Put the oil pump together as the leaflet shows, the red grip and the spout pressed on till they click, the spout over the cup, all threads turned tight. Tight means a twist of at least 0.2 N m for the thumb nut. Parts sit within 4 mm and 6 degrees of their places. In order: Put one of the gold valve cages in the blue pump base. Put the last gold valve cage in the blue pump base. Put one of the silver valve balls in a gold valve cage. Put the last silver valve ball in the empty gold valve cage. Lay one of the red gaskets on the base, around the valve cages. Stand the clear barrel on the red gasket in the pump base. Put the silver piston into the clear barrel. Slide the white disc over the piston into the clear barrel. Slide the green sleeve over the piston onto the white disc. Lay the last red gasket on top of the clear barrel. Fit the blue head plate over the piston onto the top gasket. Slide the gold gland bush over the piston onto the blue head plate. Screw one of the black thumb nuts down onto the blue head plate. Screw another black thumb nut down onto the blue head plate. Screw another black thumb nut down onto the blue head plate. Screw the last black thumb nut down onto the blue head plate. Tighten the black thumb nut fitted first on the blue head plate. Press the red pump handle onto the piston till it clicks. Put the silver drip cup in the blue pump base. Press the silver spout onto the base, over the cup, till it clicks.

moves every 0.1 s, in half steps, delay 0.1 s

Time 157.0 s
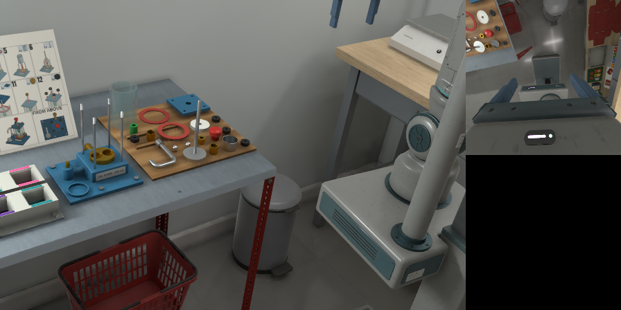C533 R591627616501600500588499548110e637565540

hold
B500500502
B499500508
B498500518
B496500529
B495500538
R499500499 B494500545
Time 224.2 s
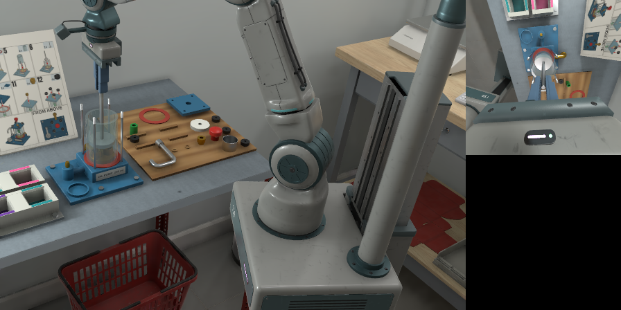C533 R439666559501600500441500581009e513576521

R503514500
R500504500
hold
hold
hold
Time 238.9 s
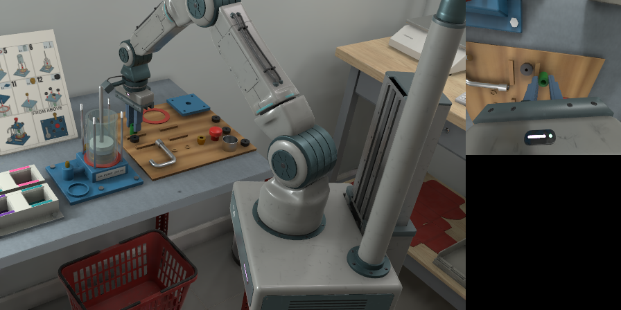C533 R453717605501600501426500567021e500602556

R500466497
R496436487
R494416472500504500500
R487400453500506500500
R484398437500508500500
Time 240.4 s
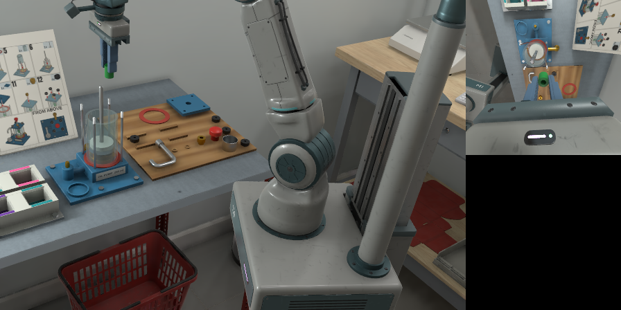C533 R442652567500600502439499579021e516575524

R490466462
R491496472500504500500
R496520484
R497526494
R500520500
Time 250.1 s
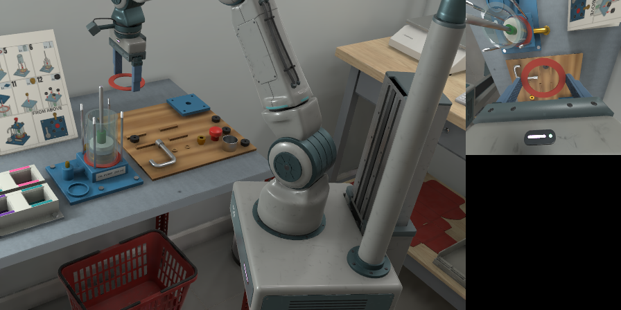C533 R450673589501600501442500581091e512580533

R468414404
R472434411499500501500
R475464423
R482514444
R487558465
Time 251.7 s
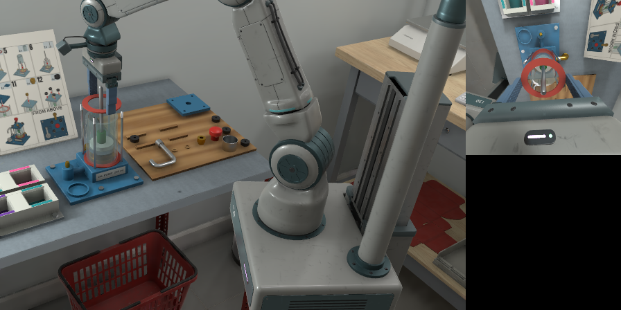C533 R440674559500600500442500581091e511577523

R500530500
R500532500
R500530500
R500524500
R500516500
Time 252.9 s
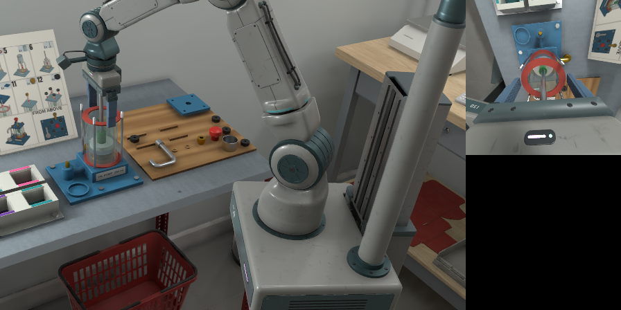C533 R439682559501600501441500581101e507579524

hold
R500492500
R500476500
R500448500
R501422501
R500404500
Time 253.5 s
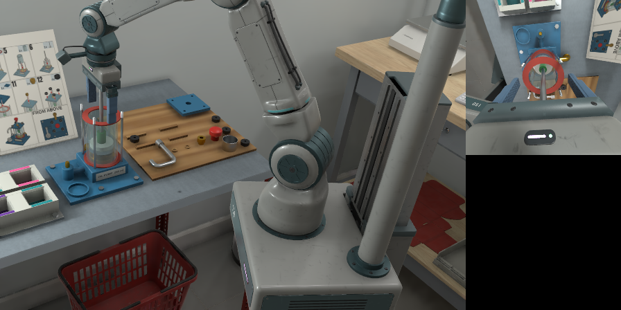C533 R439679559501600501441500581101e509578523

R500400500
R501416504
R507442513
R519478535
R532514559
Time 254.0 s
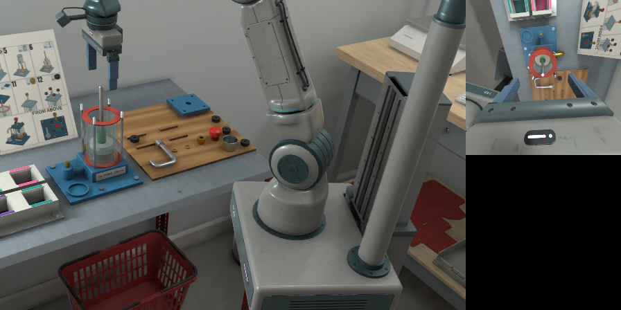C533 R440657559501600501442499581101e516574521

R545544583500500500509
R551560597
R555564604
R555566604
R555566604
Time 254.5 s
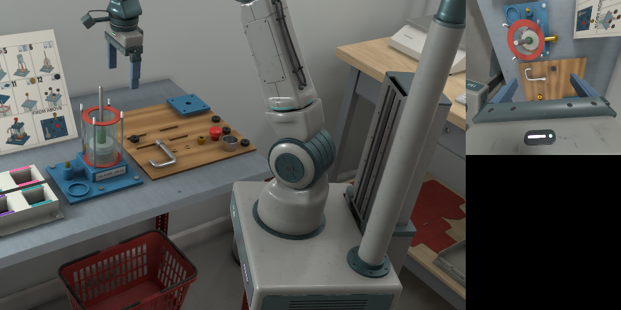C533 R451666580501600501441500581110e516576528

R554566603
R555564604
R555564604
R555564604
R556564603
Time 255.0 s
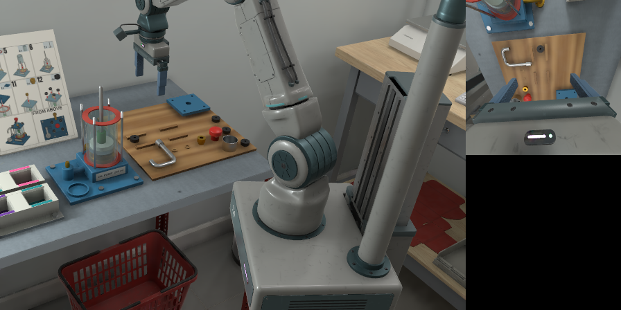C533 R465682606501600500441500581110e513584544

R555564604
R555564604
R555564604
R556564603
R552564596
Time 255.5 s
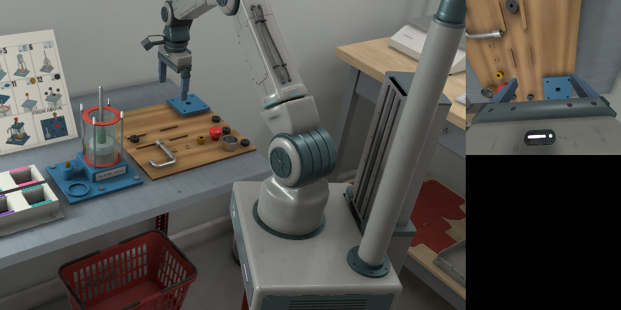C533 R479699632501600500441500581110e514597563

R545560583
R532550562
R519536538
R509522520
hold
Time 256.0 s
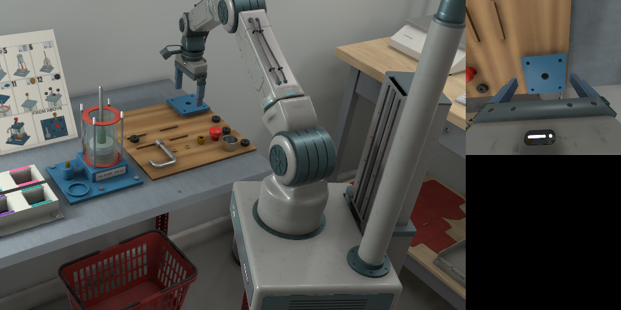C533 R489712650501600500441501581110e517613577

hold
hold
hold
hold
R500510500499502501500
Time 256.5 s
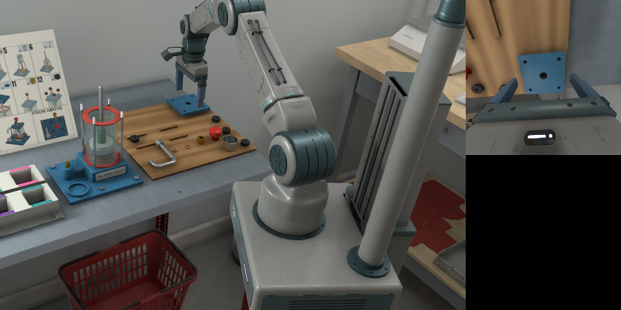C533 R489713651501600501441500581110e517614578

R499520499
R501530499
R499532499
R501528499
R500518500
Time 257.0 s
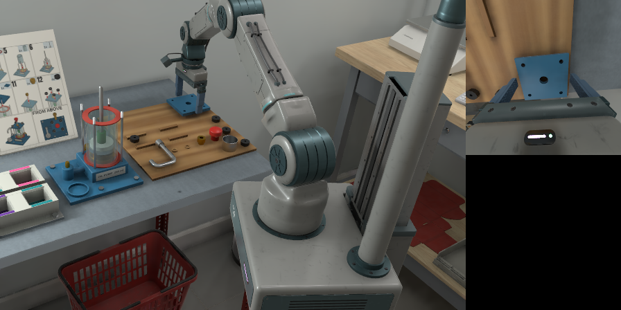C533 R489719651500600500442500581110e517616579

R500506500
hold
R500500500500500500478
hold
hold
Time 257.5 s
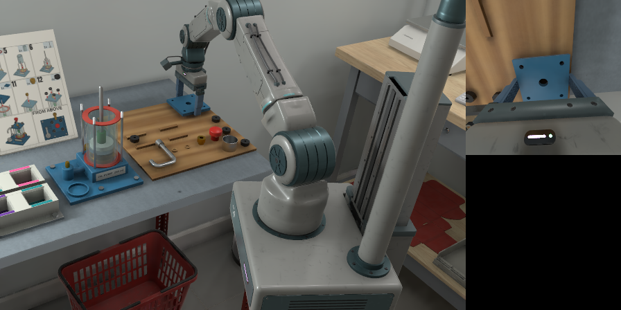C533 R489721651500600500442500581099e516618580

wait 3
R500484500
R500464497
R490438482
R477424458
R460420427
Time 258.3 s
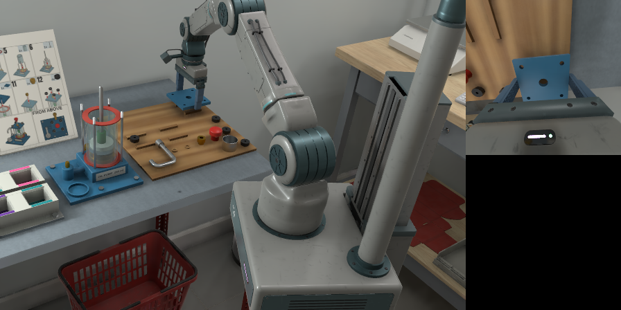C533 R489715650500600500442500582100e517614578

R448422404
R445426393
R445426393
R445428393
R444426395
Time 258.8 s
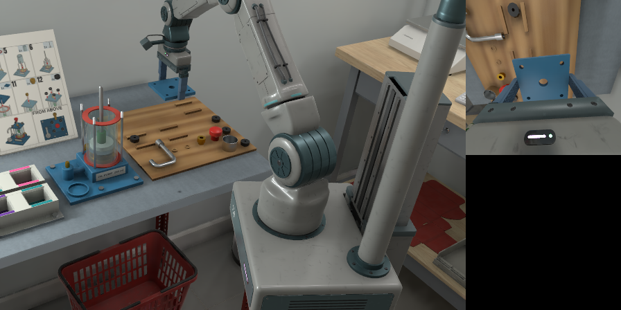C533 R475694625500600500442500582100e514595560

R444426395
R444426395
R444428395
R445428396
R445428396499498499500
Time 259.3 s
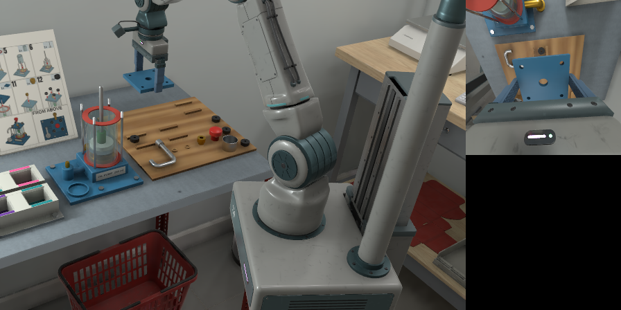C533 R461676599500600500442500582100e515582541

R444428395
R444428395
R445428396
R449432400
R452446409
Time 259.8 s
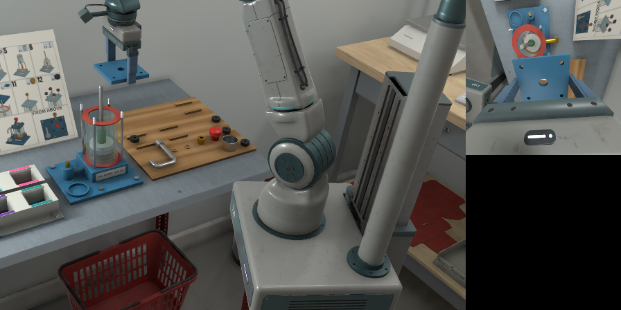C533 R447659573501600500442500581100e517575526

R462478430
R474512449
R486532475
R494534489
R500520500
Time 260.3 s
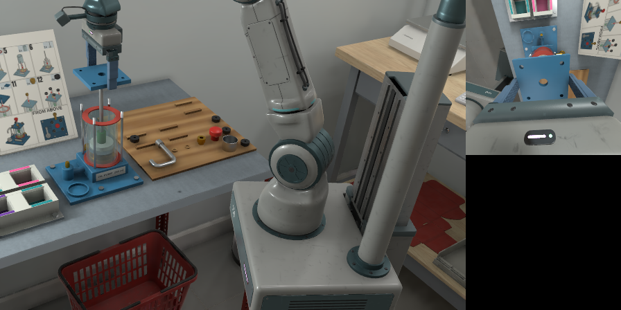C533 R439658559501600500442500581100e516574521

hold
R501498501501500501500
hold
hold
R500510500
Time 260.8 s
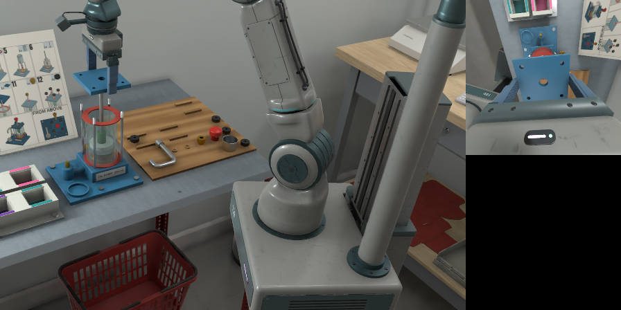C533 R440660559500600501442499581100e515575521

R500524500
R500538500
R500546500500500503500
R500554500
R500558500
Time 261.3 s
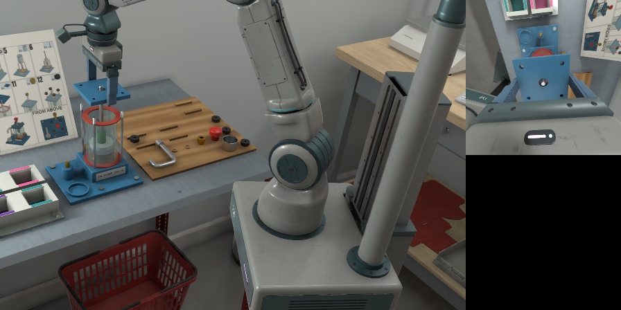C533 R440668559499600501442499581100e513576522

R500546500
R500530500
R500520500
R500522500
R500524500
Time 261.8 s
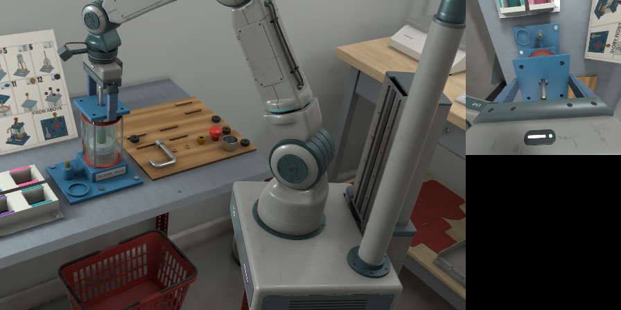C533 R439678559499600501442499581100e510578524

R503522500
R503512500
R500504500
hold
hold
hold
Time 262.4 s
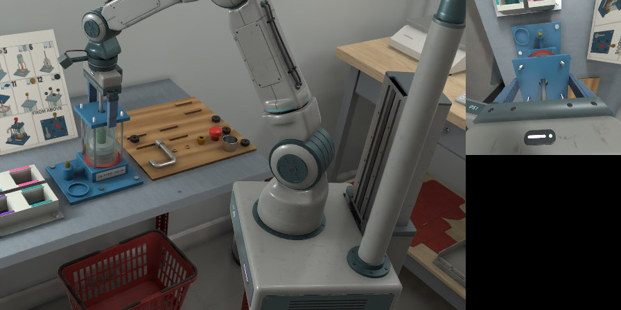C533 R439682559499600501441499581100e508579525

R500500500500500500510
hold
hold
hold
R500490500
R500474500
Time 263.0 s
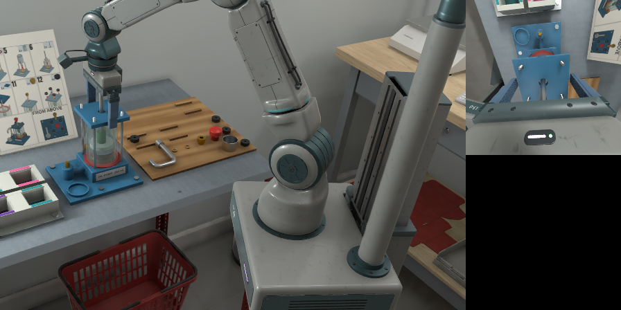C533 R439682559499600501441499581110e508579525

R500448500
R501420499
R500404500
R500400500
R504420504
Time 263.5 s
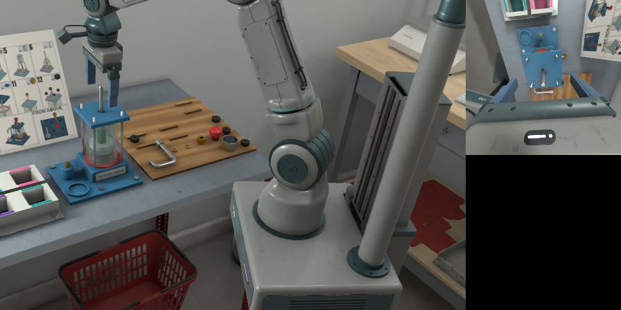C533 R439665559499600501442499581110e513576522

R513446510
R531488519
R551526536
R571558550499500499460
R584576557499500499460
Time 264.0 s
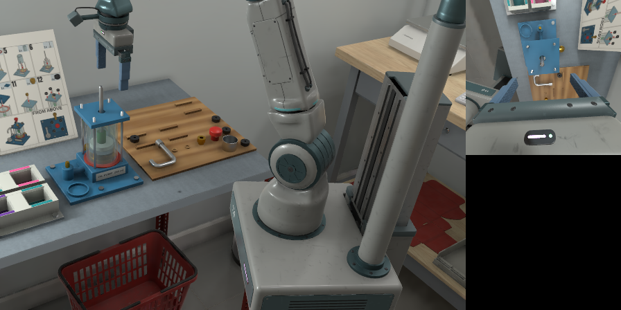C533 R447659564499600501442499581110e519573521

R587582560501500499460
R590582560501500499460
R590580560500500500465
R590582563
R590582563
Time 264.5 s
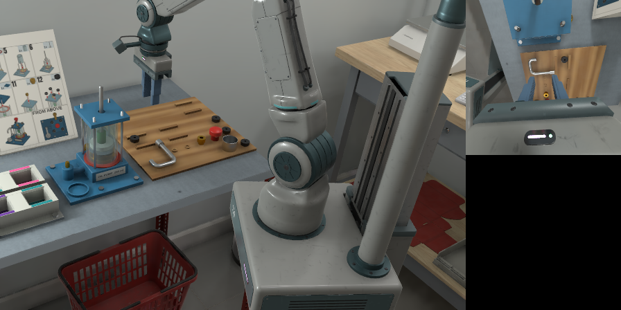C533 R469680579500600500442500581035e523573527

R588582561501500499500
R588582561
R590582560
R584578557
R571572550
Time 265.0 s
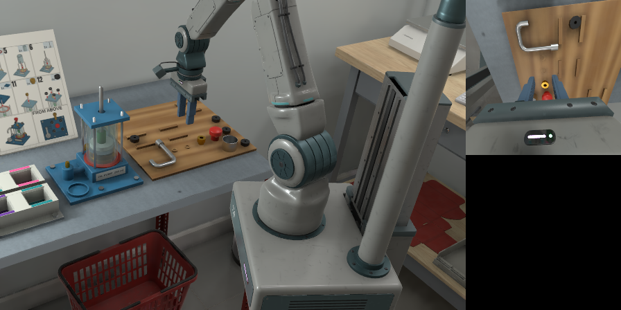C533 R491701594500600500442500581035e523578540

R554560536
R534544522
R517524511
hold
hold
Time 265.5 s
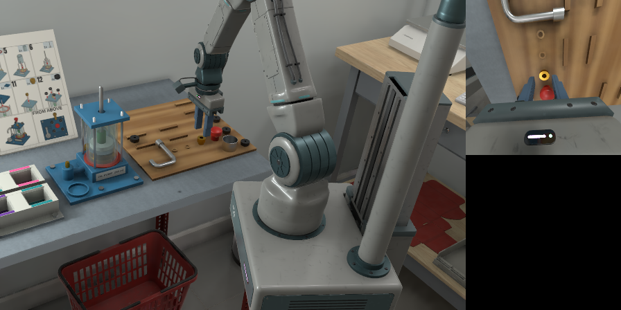C533 R502712601500600500442500581035e524584551

hold
R500500500
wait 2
R500508500
R500518503
R500530503
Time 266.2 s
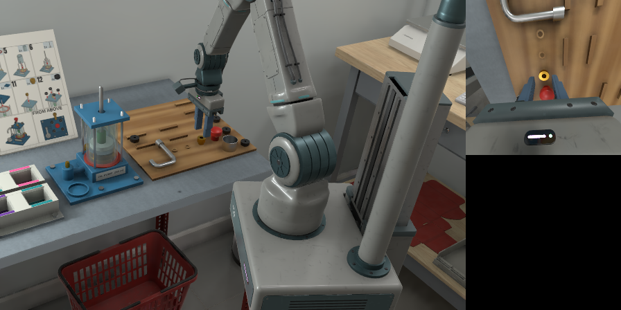C533 R502713601500600500441500581035e523584552

R500532503
R500526500
R500518500
hold
hold
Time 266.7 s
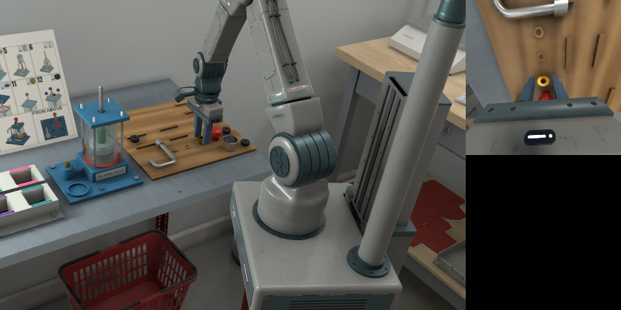C533 R502719601500600500441500581035e521587556

hold
R500500500500500500485
hold
hold
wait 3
R500486500
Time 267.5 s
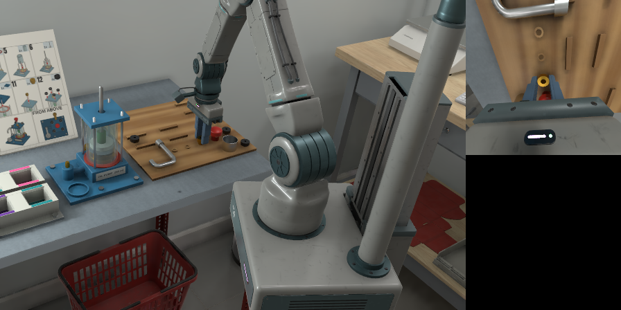C533 R502719601500600500441500581023e521588556

R497466497
R486440489
R470422476
R447414462
R430412451
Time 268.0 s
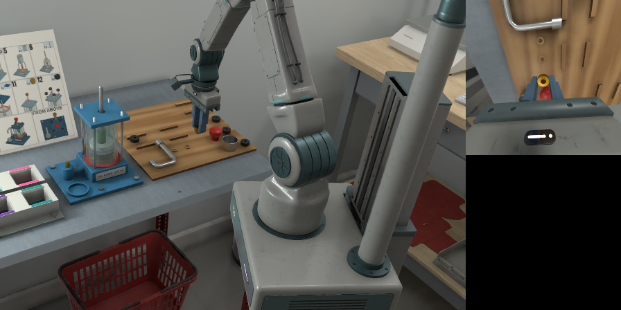C533 R499709599500600500441500581023e523582549

R420412444
R419414443
R419414443
R419414443
R417414444
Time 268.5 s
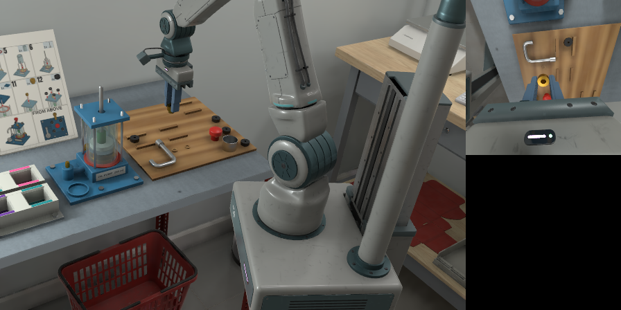C533 R480687586500600501442500581023e524574532

R417414444
R417414444
R420414444
R420414444
R420416444
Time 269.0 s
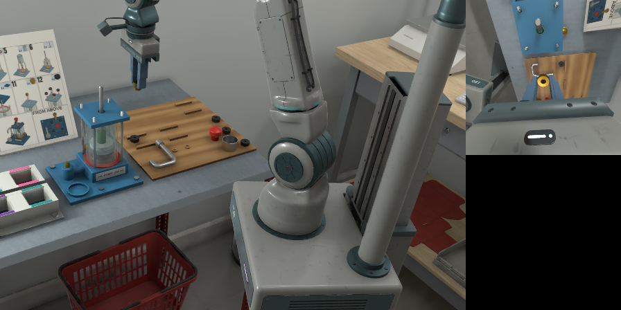C533 R457663571500600501442500581023e524572523

R426424447
R436438454
R450468465
R464498476
R480522489
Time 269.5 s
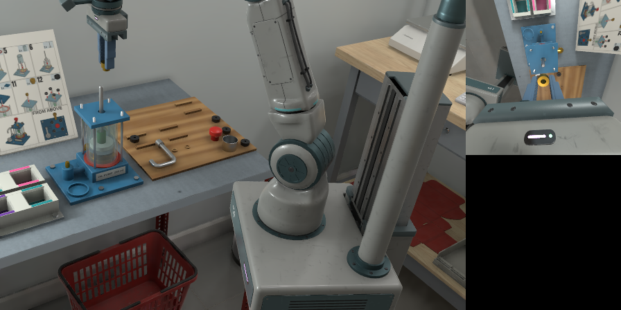C533 R441649560500600501442500581023e519573520

R493528496
R500520500
hold
hold
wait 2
R500512500
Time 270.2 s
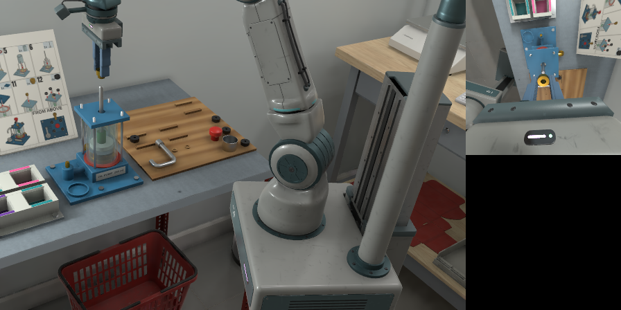C533 R440653559500600501442499581023e517574521

R499524499
R499530499
R499526499
R500522500
R500522500
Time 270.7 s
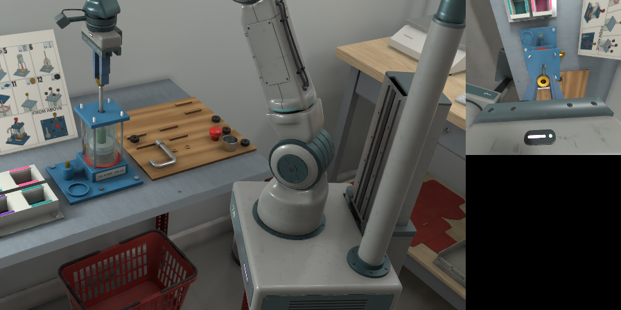C533 R439659559500600501442500581023e515575521

R500532500
R501544501
R500556503
R501560501
R501550501
